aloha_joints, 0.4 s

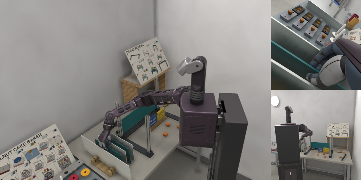R joints 65 32 -83 60 108 -51 -44, 564 -105 134, -16 7 -98, 50 87 -2, 11, tips 13 27 104, 18 52 105, 4 51 105, -10 52 102, -23 54 92. Torso joints 792. Base. Camera 120 911 1157, 20 -85 -50, -98 -19 -7
[1.137, 0.556, -1.453, 1.042, 1.881, -0.886, -0.765, 0.14, 0.013, 0.027, 0.104, 0.018, 0.052, 0.105, 0.004, 0.051, 0.105, -0.010, 0.052, 0.102, -0.023, 0.054, 0.092, 0.792, 0.000, 0.000, 0.000]

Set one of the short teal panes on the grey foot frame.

[1.138, 0.554, -1.455, 1.040, 1.880, -0.888, -0.764, 0.00, 0.013, 0.035, 0.104, 0.018, 0.043, 0.105, 0.004, 0.044, 0.105, -0.010, 0.043, 0.102, -0.023, 0.045, 0.092, 0.792, 0.000, 0.000, 0.000]
